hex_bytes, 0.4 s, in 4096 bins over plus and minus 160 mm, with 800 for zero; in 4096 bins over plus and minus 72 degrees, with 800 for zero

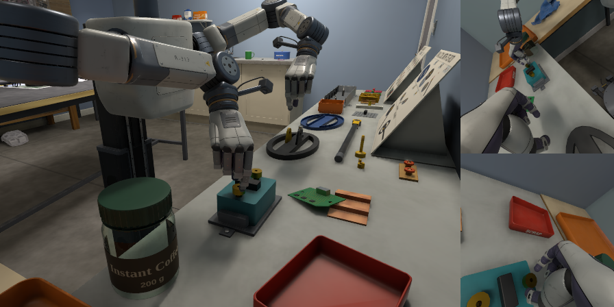R 15 259 534, 0 100 0, 27 0 -96, 18, tips 15 23 124, 15 70 125, 6 44 75, -10 40 66, -22 39 60. L 183 174 865, 0 100 0, 47 0 88, 20, tips 15 -22 124, 15 -71 126, 6 -44 74, -10 -40 66, -22 -39 60. Camera 354, 0 35 93, 100 1 0

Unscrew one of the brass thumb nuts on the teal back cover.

803800886800800800CDE800800800800800800800800800800800800800800800800800800800800800CAD800800800800800800800800800800800800800800800
